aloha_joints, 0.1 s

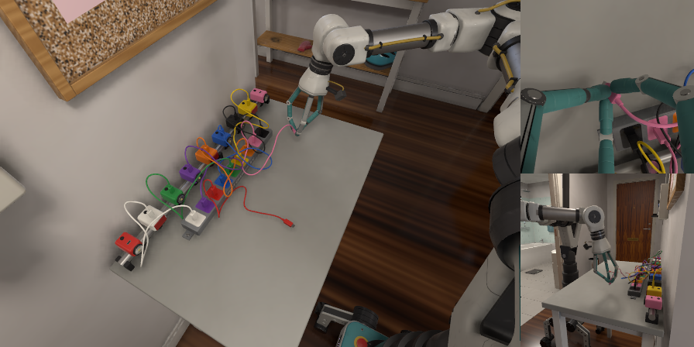R joints 114 85 -112 120 93 -73 -15, 507 -418 61, 16 19 -97, 65 72 25, 4, tips 0 -2 198, 10 4 198, -11 4 198. Torso joints 280. Base. Camera 277 201 681, 32 -53 -79, -88 -47 -4
[1.981, 1.492, -1.948, 2.091, 1.621, -1.266, -0.254, 0.02, 0.000, -0.002, 0.198, 0.010, 0.004, 0.198, -0.011, 0.004, 0.198, 0.280, 0.000, 0.000, 0.000]

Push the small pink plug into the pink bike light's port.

[1.961, 1.489, -1.931, 1.951, 1.763, -1.195, -0.599, 0.00, 0.000, -0.001, 0.198, -0.004, 0.001, 0.193, 0.003, 0.001, 0.193, 0.280, 0.000, 0.000, 0.000]
